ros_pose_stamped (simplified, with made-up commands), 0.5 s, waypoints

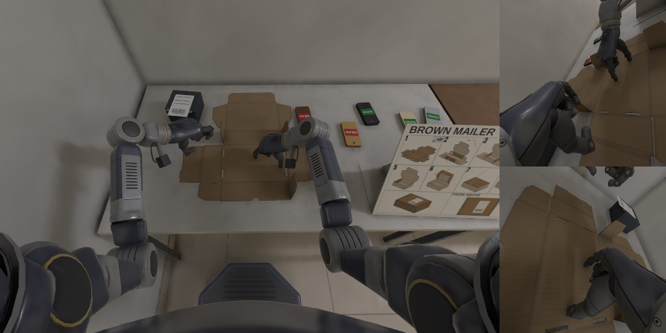R 518 -65 16, 1 0 -100, 41 91 0, 55, tips 14 -1 124, 15 95 125, 6 43 74, -10 40 66, -21 39 59. L 521 157 109, 18 -20 -96, -58 77 -27, 28, tips 16 -18 107, 16 -77 107, 6 -44 74, -10 -41 66, -21 -39 60. Base. Head 0 59. Camera 98 2 683, 51 0 -86, 0 -100 0
right_pose: {position: {x: 0.5181, y: -0.0652, z: 0.0161}, orientation: {x: 0.208, y: 0.978, z: 0.000, w: 0.005}}
right_gripper: {position: 0.0551}
right_thumb: {thumb_x: 0.0139, thumb_y: -0.0011, thumb_z: 0.1245}
right_index: {index_x: 0.0148, index_y: 0.0949, index_z: 0.1253}
right_middle: {middle_x: 0.0064, middle_y: 0.0431, middle_z: 0.0742}
right_ring: {ring_x: -0.0098, ring_y: 0.0402, ring_z: 0.0657}
right_little: {little_x: -0.0213, little_y: 0.0386, little_z: 0.0591}
left_pose: {position: {x: 0.5206, y: 0.1573, z: 0.1091}, orientation: {x: -0.317, y: 0.938, z: -0.127, w: 0.055}}
left_gripper: {position: 0.0275}
left_thumb: {thumb_x: 0.0156, thumb_y: -0.0177, thumb_z: 0.1066}
left_index: {index_x: 0.0162, index_y: -0.0768, index_z: 0.1073}
left_middle: {middle_x: 0.0061, middle_y: -0.0436, middle_z: 0.0742}
left_ring: {ring_x: -0.0101, ring_y: -0.0405, ring_z: 0.0662}
left_little: {little_x: -0.0214, little_y: -0.0392, little_z: 0.0597}
base: {forward: 0.0000, left: 0.0000, turn_left: 0.000}
head: {pan: -0.001, tilt: 1.033}

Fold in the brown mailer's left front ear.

right_pose: {position: {x: 0.5126, y: -0.0672, z: 0.0023}, orientation: {x: 0.208, y: 0.978, z: 0.006, w: 0.000}}
right_gripper: {position: 0.0552}
right_thumb: {thumb_x: 0.0194, thumb_y: -0.0005, thumb_z: 0.1247}
right_index: {index_x: 0.0150, index_y: 0.0946, index_z: 0.1253}
right_middle: {middle_x: 0.0064, middle_y: 0.0431, middle_z: 0.0743}
right_ring: {ring_x: -0.0099, ring_y: 0.0400, ring_z: 0.0653}
right_little: {little_x: -0.0208, little_y: 0.0387, little_z: 0.0586}
left_pose: {position: {x: 0.4406, y: 0.1674, z: 0.0391}, orientation: {x: -0.312, y: 0.946, z: -0.031, w: 0.084}}
left_gripper: {position: 0.0286}
left_thumb: {thumb_x: 0.0157, thumb_y: -0.0177, thumb_z: 0.1066}
left_index: {index_x: 0.0158, index_y: -0.0762, index_z: 0.1075}
left_middle: {middle_x: 0.0061, middle_y: -0.0437, middle_z: 0.0742}
left_ring: {ring_x: -0.0105, ring_y: -0.0410, ring_z: 0.0654}
left_little: {little_x: -0.0211, little_y: -0.0393, little_z: 0.0598}
base: {forward: -0.0003, left: 0.0002, turn_left: 0.000}
head: {pan: 0.000, tilt: 1.033}
